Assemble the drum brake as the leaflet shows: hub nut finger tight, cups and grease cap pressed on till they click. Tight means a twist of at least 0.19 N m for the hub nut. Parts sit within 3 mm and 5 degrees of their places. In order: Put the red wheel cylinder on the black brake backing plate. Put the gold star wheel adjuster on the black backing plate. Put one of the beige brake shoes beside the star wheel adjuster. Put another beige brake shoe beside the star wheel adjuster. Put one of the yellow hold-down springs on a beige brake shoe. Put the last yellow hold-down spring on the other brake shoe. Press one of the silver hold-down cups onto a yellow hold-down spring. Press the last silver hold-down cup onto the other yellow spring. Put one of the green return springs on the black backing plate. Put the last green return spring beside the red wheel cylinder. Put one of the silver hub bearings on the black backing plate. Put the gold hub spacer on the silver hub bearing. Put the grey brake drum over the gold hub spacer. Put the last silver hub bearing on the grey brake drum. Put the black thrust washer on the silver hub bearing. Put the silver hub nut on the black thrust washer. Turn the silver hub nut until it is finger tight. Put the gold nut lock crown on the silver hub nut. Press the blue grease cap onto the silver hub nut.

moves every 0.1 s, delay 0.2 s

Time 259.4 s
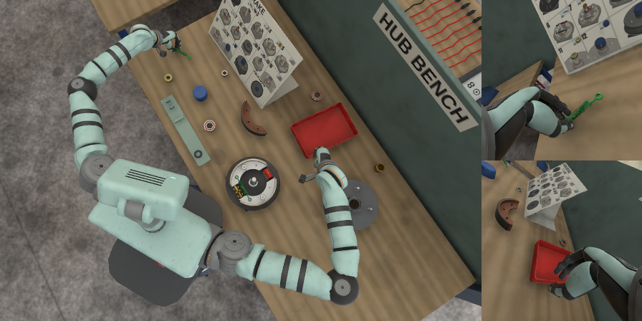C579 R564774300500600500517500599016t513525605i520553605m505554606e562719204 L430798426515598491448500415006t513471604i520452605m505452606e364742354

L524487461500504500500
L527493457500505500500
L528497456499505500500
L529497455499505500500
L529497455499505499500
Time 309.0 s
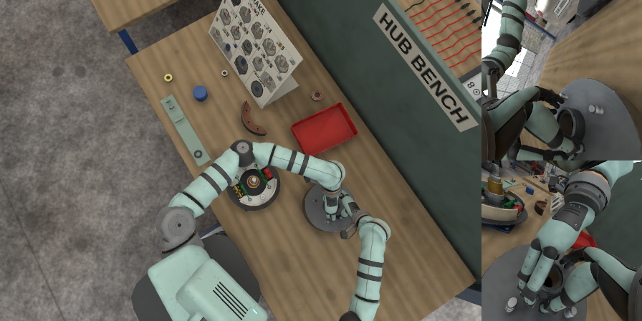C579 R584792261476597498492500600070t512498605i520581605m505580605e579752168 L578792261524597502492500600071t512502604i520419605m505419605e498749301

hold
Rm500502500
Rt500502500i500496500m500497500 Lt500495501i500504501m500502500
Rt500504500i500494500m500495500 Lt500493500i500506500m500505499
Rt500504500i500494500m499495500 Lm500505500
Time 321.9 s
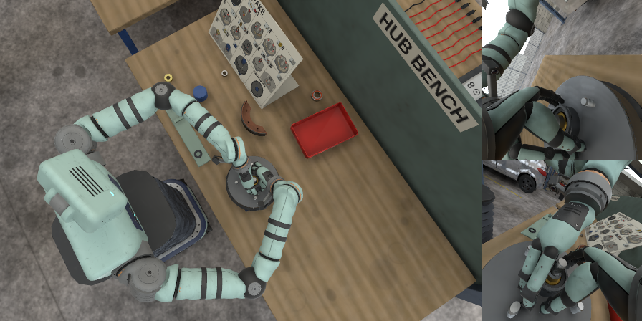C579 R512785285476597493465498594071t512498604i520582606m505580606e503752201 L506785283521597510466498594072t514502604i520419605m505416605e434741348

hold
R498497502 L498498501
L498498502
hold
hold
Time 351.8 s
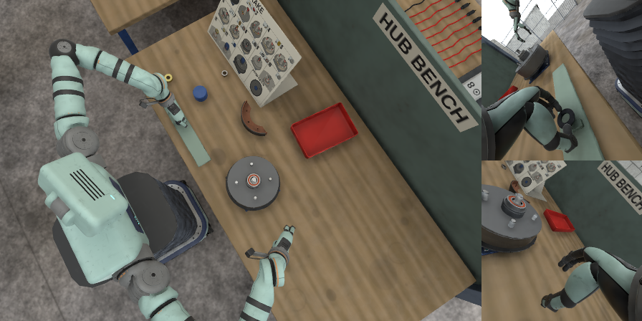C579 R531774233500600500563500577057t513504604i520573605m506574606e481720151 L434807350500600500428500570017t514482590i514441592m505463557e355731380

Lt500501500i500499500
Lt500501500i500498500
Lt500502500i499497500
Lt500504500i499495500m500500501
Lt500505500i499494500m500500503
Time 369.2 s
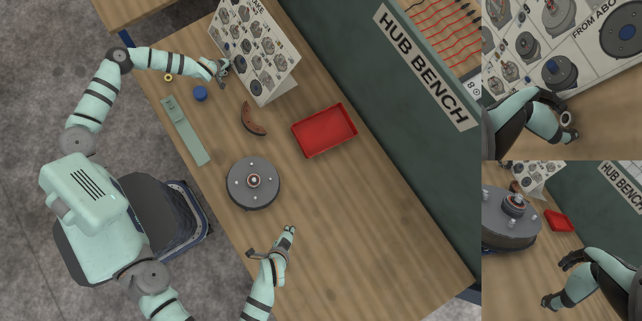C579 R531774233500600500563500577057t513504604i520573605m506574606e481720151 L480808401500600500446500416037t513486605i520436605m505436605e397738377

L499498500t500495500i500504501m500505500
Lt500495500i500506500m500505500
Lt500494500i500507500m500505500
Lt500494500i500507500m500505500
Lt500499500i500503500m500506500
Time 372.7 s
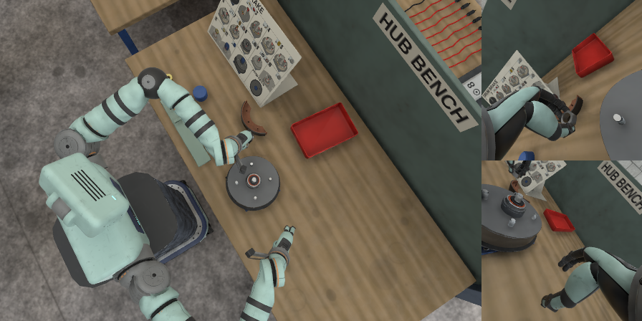C579 R531774233500600500563500577057t513504604i520573605m506574606e481720151 L502775313499600500439499421017t513476604i520445606m505448605e432715347

L510486452
L509487457
L506492467500501500500
L503499480
L501503491
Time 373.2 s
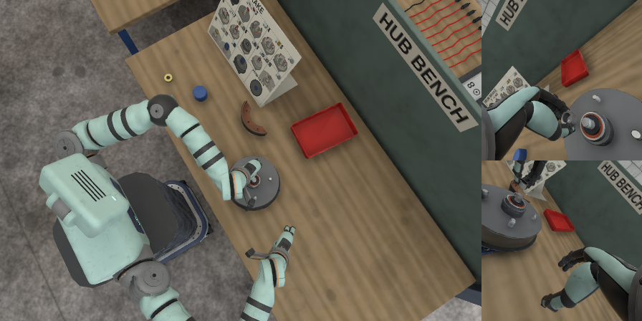C579 R531774233500600500563500577057t513504604i520573605m506574606e481720151 L508768286499600500437499422017t513476604i520446606m505448605e442712322

L499504497t501488497i499510497m501502499
L499502500t501490497i499509497
hold
hold
Lm500502500
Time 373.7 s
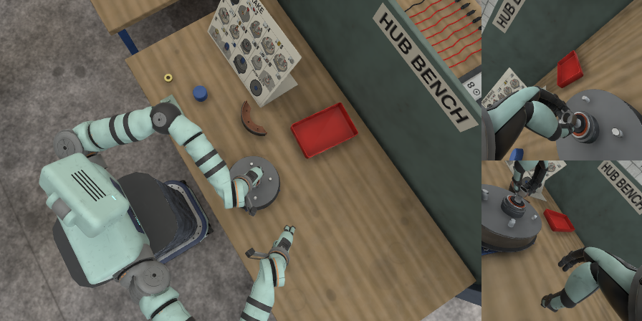C579 R531774233500600500563500577057t513504604i520573605m506574606e481720151 L509770283499600500437499422017t512477604i521446606m506447605e443713319

hold
hold
hold
hold
hold
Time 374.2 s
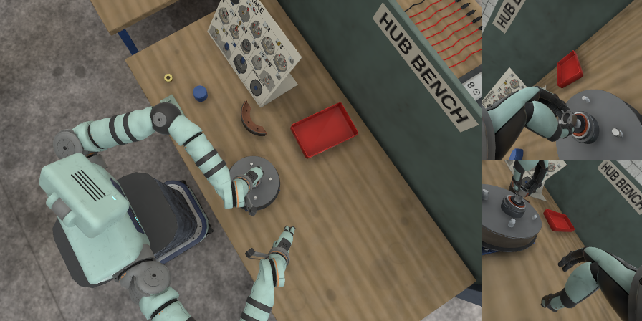C579 R531774233500600500563500577057t513504604i520573605m506574606e481720151 L509770283499600500437499422017t512477604i521446606m506447605e443713319

Lt503489498m500502499
L497498501
hold
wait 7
L498499501500500498500
L498500501500500497500
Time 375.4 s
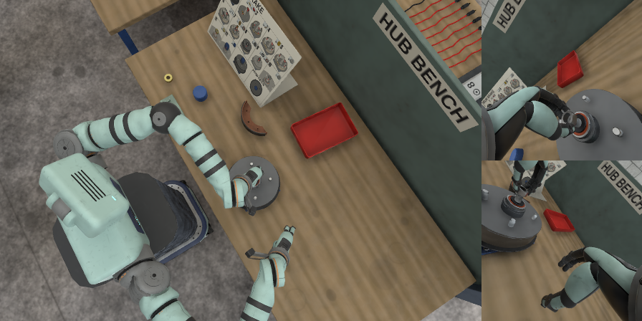C579 R531774233500600500563500577057t513504604i520573605m506574606e481720151 L508770283499600500437499422017t513477605i521446606m506448605e443713320

L497502501500500497500
L497503501
L498504501500500499500
L499506501
L498507500
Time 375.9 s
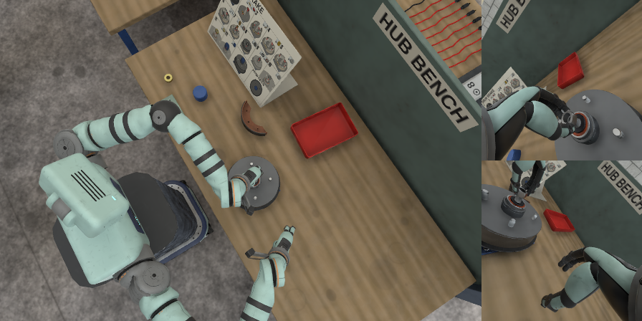C579 R531774233500600500563500577057t513504604i520573605m506574606e481720151 L508771284503600500437502422017t513477605i521446606m506448605e443713321

L498506500
hold
L498500500
Lt502488496i498510497
Lt502489497
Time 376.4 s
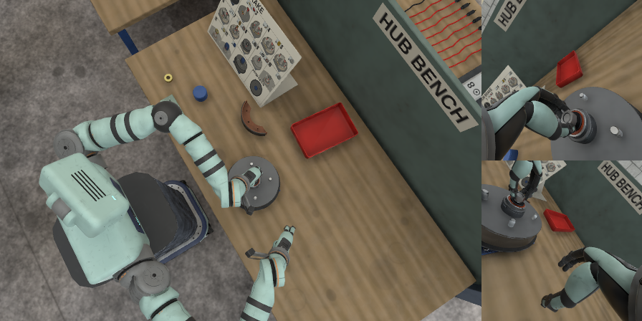C579 R531774233500600500563500577057t513504604i520573605m506574606e481720151 L508775284503600500437502422017t513476605i521446606m506447605e443715321

L499500500500502500500t503487496i497511497m500503499
L499499500500508500500t503486496
L499499500500517500500
L499500501500530500500i498512496
L500500501500541500500t502486496
L500500500499547500500
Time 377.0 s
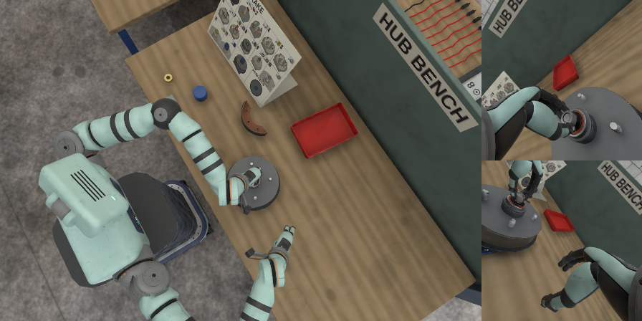C579 R531774233500600500563500577057t513504604i520573605m506574606e481720151 L508775284503600500428502431017t513476605i520445606m505447605e443716325

L500500500499550500500
L500500500500551500500
L500499499500551499500
L500499499499551500500
L500499499499550500500
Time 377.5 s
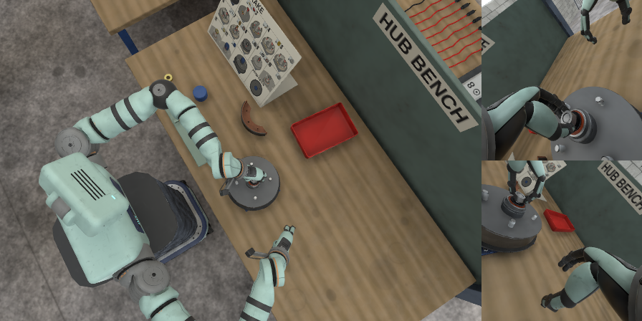C579 R531774233500600500563500577057t513504604i520573605m506574606e481720151 L509775284501600498401502510017t513476605i519446606m505447605e436729344

L500499498499543499500
L499499498499535499500
L499499499499526500500
L499499499499517500500t501488497i499508498m500502499
L498499499500508500500t500496499i500503499m500501500
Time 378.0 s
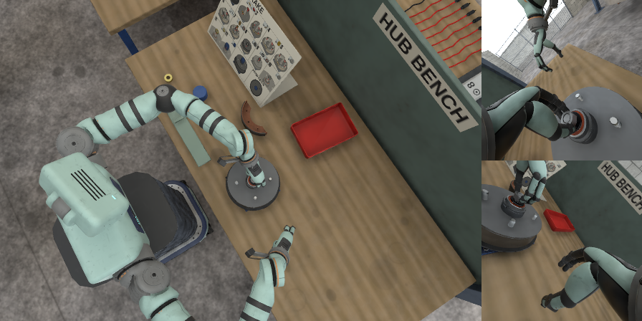C579 R531774233500600500563500577057t513504604i520573605m506574606e481720151 L510775284499600497445502584017t513477605i519447605m505448605e437741343

Lt500501500i500499500m500499500
Lt500501500i500498500m500498500
Lt500501500i500498500m500497500
Lt501502500i500497500m500497500
Lt501505500i500494500m500494500
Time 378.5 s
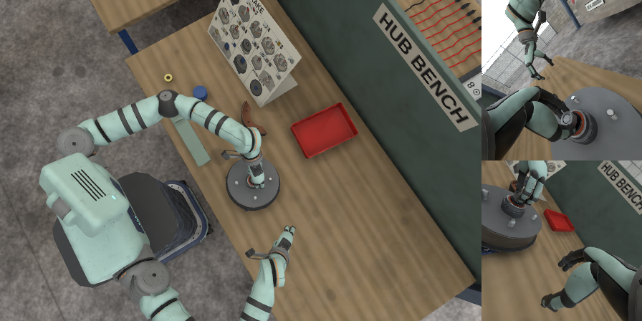C579 R531774233500600500563500577057t513504604i520573605m506574606e481720151 L510775283499600497454502589021t512480605i520445606m505447605e438741341

Lt501509499i500490500m500490500
Lt500507500
Lt500503500
Lm500497500
Lt500499500
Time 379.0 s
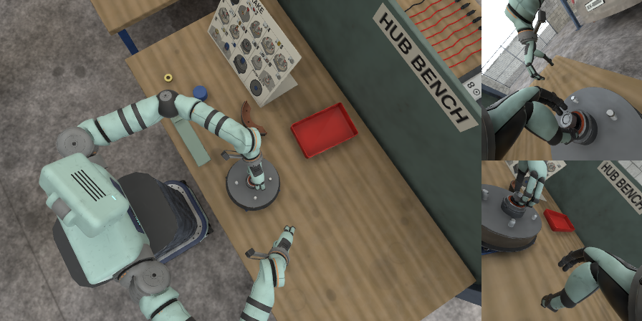C579 R531774233500600500563500577057t513504604i520573605m506574606e481720151 L509775283499600497454502589038t513487604i520436606m505437605e438741341

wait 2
L500500496501500499500
L500501493502500499500
L500500493502500499500
L500499494502500499500
L504499497501498499500
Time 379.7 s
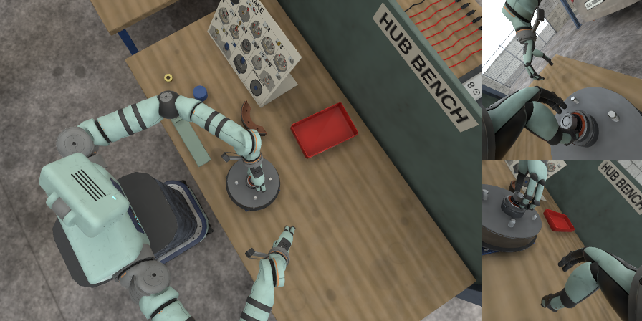C579 R531774233500600500563500577057t513504604i520573605m506574606e481720151 L510776282500600499454501589041t513487605i520434606m505434605e439741340

L509499499500496500500t500496500
L510499497500496500500
L509499493500496500500t500493499
L505498490500495500500t501491499
L501498488500495499500t503490499
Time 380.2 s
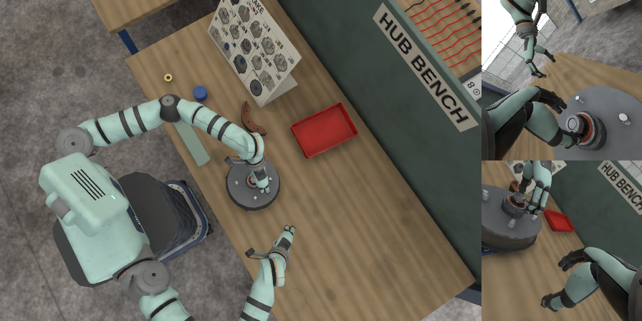C579 R531774233500600500563500577057t513504604i520573605m506574606e481720151 L514776281500600500451500587046t512493605i520434606m505434605e441740336

L496498489500495499500t505491500
L491498490500495500500t508493500
L488498494499495500500t509497501
L487499500499494499500t508502501
L488499505500494500500t506505501
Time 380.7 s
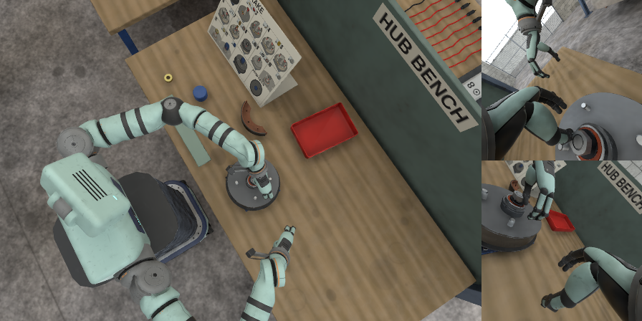C579 R531774233500600500563500577057t513504604i520573605m506574606e481720150 L515776275500600501444499583033t509480603i520434606m505434605e442739334

L490499509500495500500t502507501
L494499511499496500500t499507501
L498499512500496500500t496507501
L502499512500495500500t495506500
L506499510500495500500t494503500
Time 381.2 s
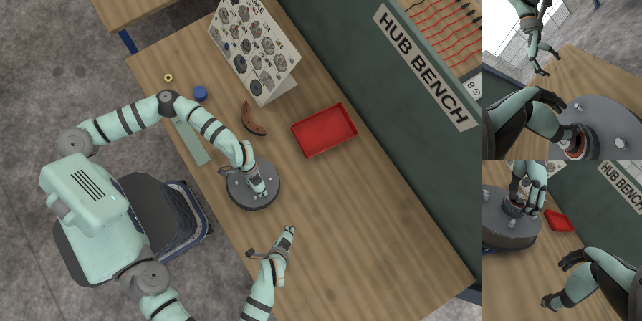C579 R531774233500600500563500577057t513504604i520573605m506574606e481720151 L510776277500600500436500577037t519483604i520434606m505434605e438738341

L509499507500495500500t493501499
L511498503500496500500t493498499
L511498499500496500500t494495499
L509498494500495500500t496492500
L505498491500495499500t499491500
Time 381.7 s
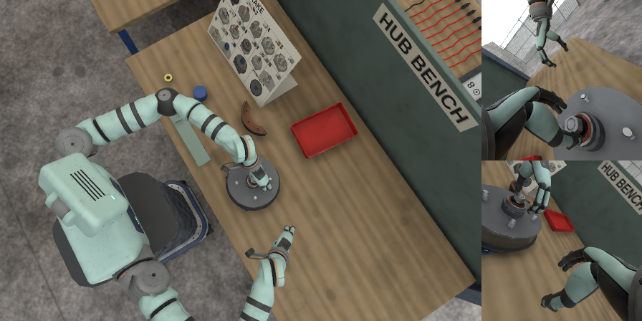C579 R531774233500600500563500577057t513504604i520573605m506574606e481720151 L514776282500600500429500571048t513494604i520434606m505434605e439738341

L501498488500496499500t502490500
L496498488500495500500t505491500
L492498490500495500500t508493500
L488498493500495500500t510498501e498494504
L486499499500495500500t510504501e496494508
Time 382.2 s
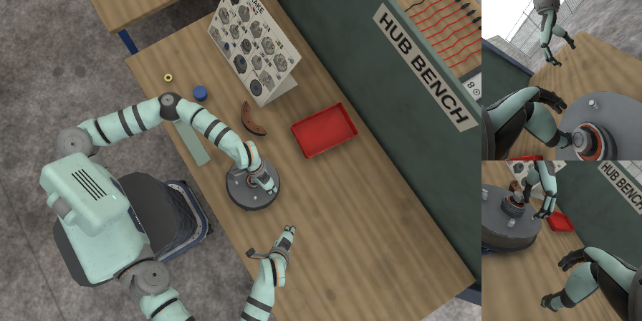C579 R531774233500600500563500577057t513504604i520573605m506574606e481720151 L517776277500600500423500564035t505481603i520434606m505434605e441736337

L487499505499495500500t507507501
L489499509499495500500t504509501
L494500511500495500500t501510501
L498500513500495500500t498509501
L502499512500496500500t495507501
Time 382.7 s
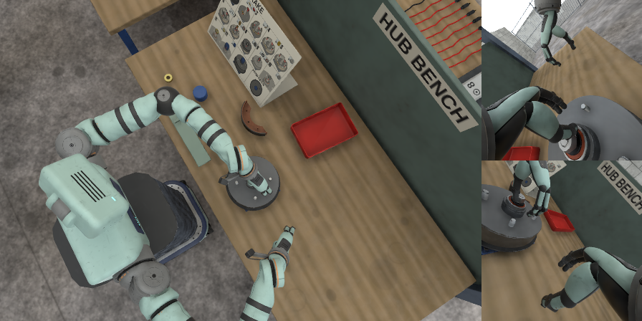C579 R531774233500600500563500577057t513504604i520573605m506574606e481720151 L512776277500600500418500557034t518481604i520434606m505434605e438733341

L505498510500496500500t494503500
L508498507500495500500t493500500
L511499504500495500500t493497500
L511499499500496500500t494494500
L509498494500496499500t497491500
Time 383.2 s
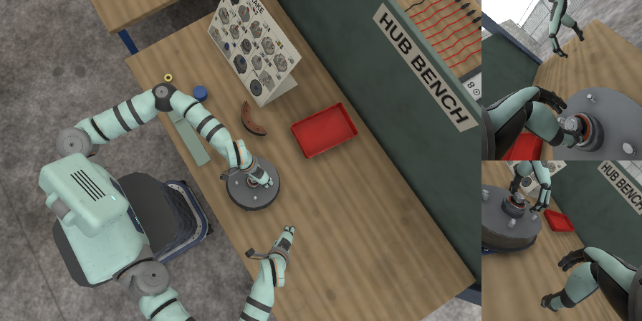C579 R531774233500600500563500577057t513504604i520573605m506574606e481720151 L514776283500600500413500549048t514495605i520434606m505434605e438733342

L505498490500495499500t500490500
L501498488500495500500t503490500
L496498488500495500500t507491500
L491498490500495499500t510494500
L487498493500495499500t511500501
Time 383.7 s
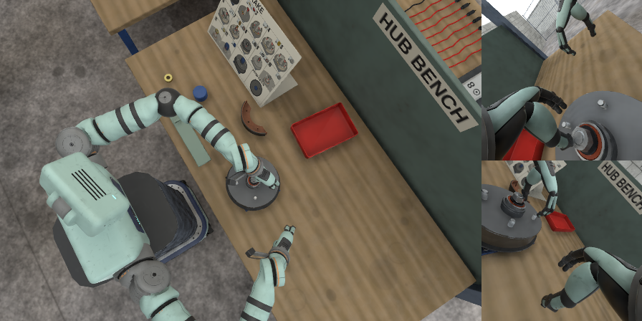C579 R531774233500600500563500577057t513504604i520573605m506574606e481720151 L518776281500600500409500542041t504488604i520434606m505434605e440732338

L486499498500495500500t509506501
L487499505500495500500t506509501
L489499509500495500500t502510501
L493499512500495500500t499510501
L497499512500496500500t496508501
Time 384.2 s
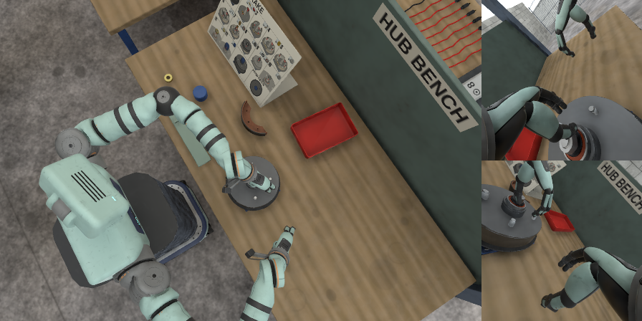C579 R531774233500600500563500577057t513504604i520573605m506574606e481720151 L513776278500600500406500533033t518480604i520434606m505434605e439729340

L502499512500496500500t494505500
L506499510500496500500t494501500
L508498507500495500500t493498500
L510498503500495500500t494495500
L510498499500496500500t496492500
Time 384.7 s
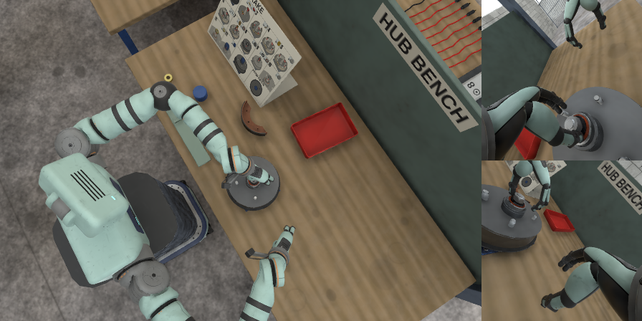C579 R531774233500600500563500577057t513504604i520573605m506574606e481720151 L513776284500600500403500525047t516494605i520434606m505434605e438729343

L509498494500496500500t499490500
L505498490500495499500t502490500
L501498488500495499500t506490500
L496498488500495500500t508493500
L492499490500495500500t510498500
